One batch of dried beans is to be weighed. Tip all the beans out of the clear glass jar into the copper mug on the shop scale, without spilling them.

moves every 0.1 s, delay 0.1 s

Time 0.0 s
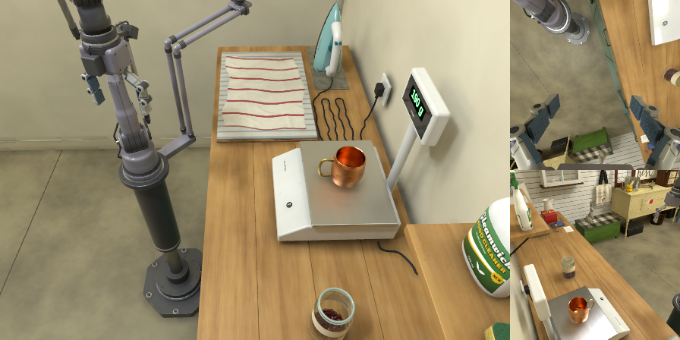C549 R430630402503600493594495465106

hold
R503503497500501499500
R508507492500502497500
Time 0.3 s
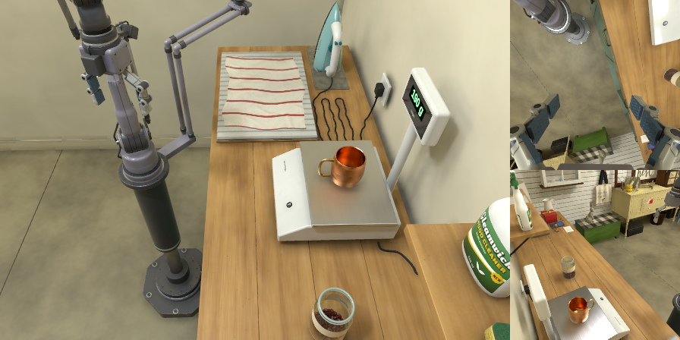C549 R430631402503600493594494465106

R515513484500504495500
R523519476500507492500
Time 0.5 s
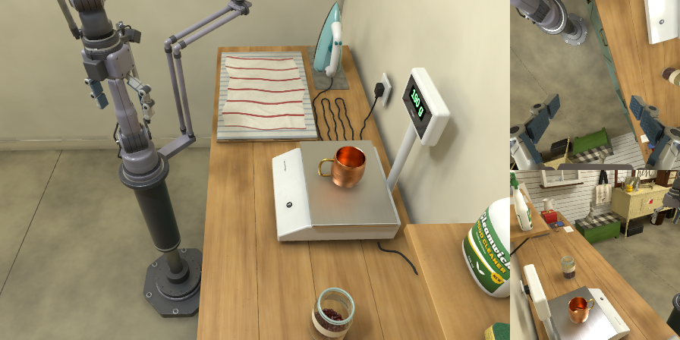C549 R433633400506600493593492463106

R528524470501509489500
R530526468501509488500
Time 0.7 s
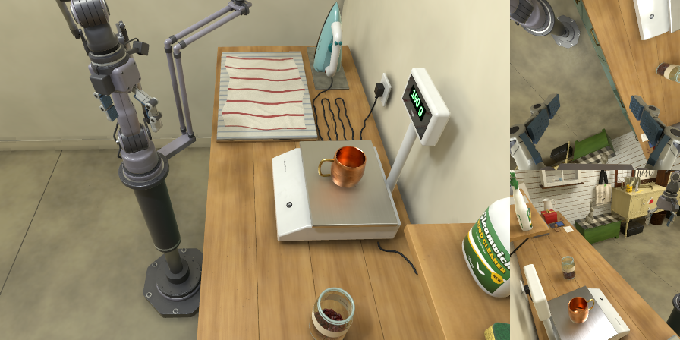C549 R438637394512599493590486458106

R531526468501509489500
R531526469502509489500
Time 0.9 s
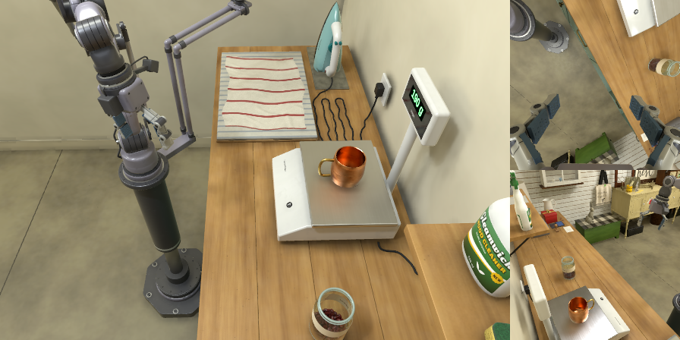C549 R445643387520598493585479452106

R531527468502509489500
R531527468502509490500
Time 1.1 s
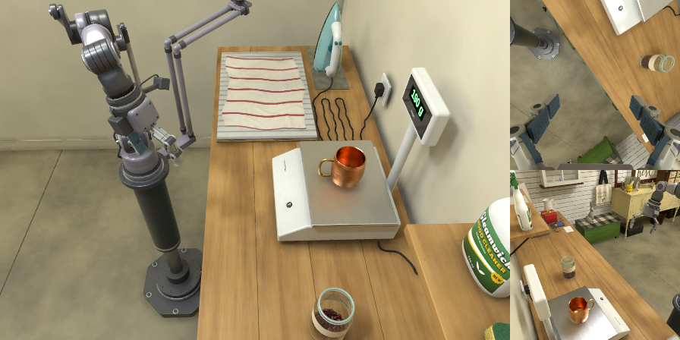C549 R452649380528596493580473446106

R532527468502508491500
R532528470503508492500
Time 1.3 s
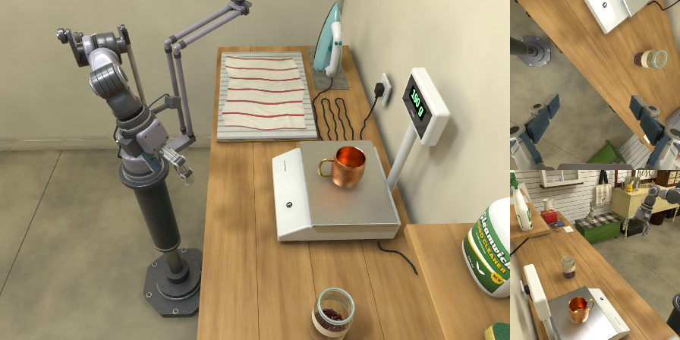C549 R459655373534594493574469440106

R532528469503508492500
R532528470504508493500
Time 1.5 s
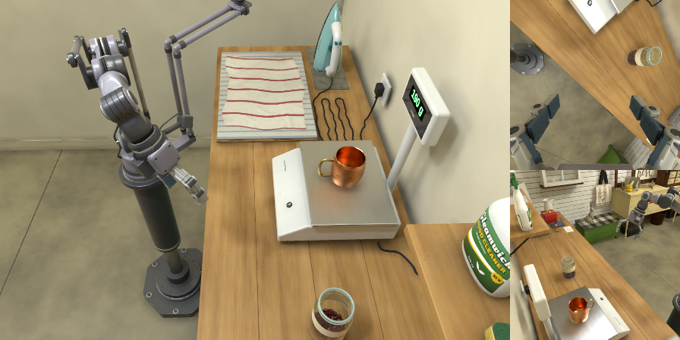C549 R466661367539592493568467435106

R533528470504508493500
R533529470504508494500
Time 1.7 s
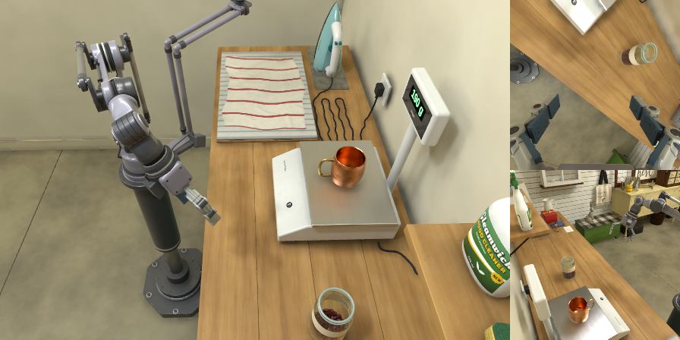C549 R473667360543590494562466430106

R533529471505508494500
R533529472506508494500
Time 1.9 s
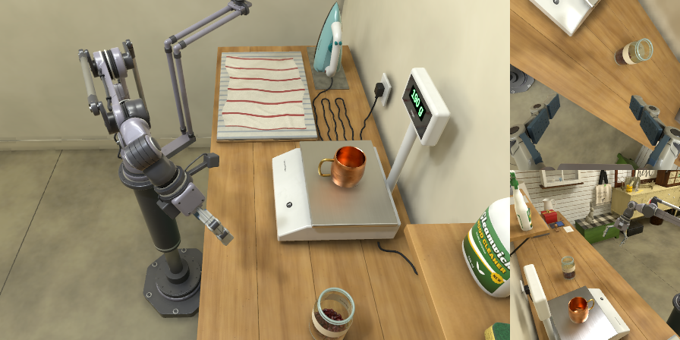C549 R481674354547588494556465425106

R533529473506509493500
R533529474506510493500
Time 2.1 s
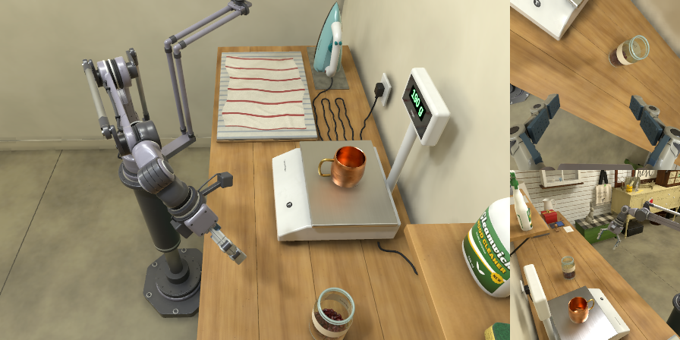C549 R488680348550586496550467420106

R532528476507510492500
R530527478508511490500
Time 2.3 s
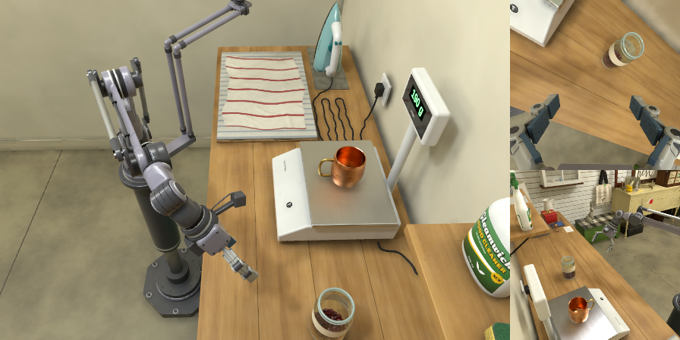C549 R496687342554584496542469415106

R528525481508511489500
R526523484508511488500
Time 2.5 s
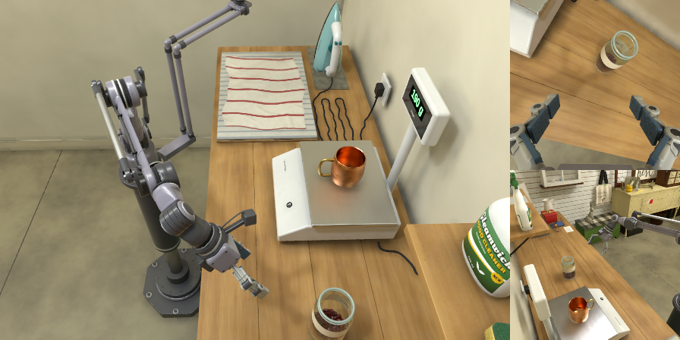C549 R502692338561579496532472410106

R524520486509511488500
R522518488509510488500
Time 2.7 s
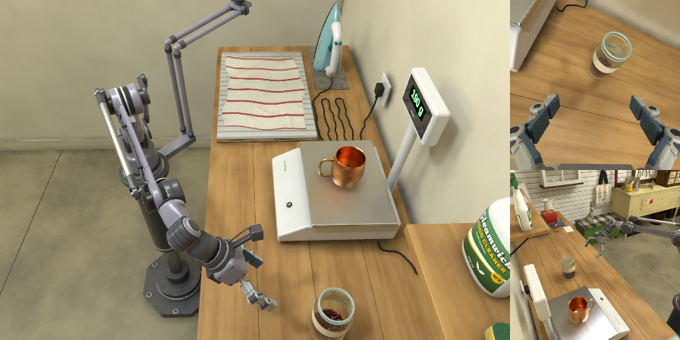C549 R508697335567574496522475406106

R520517491509510488500
R519517493509510487500
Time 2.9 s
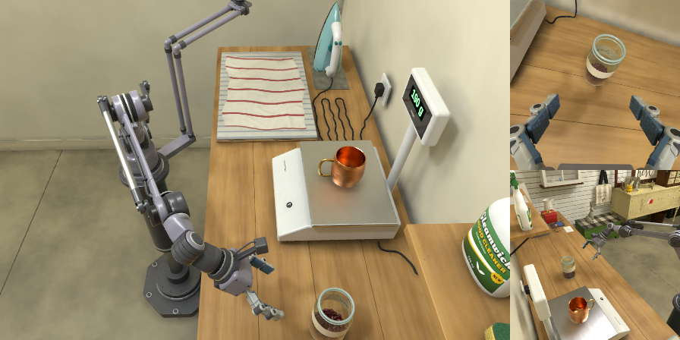C549 R513701332573568496512481403106

R518515494509510487500
R517514495510509488500
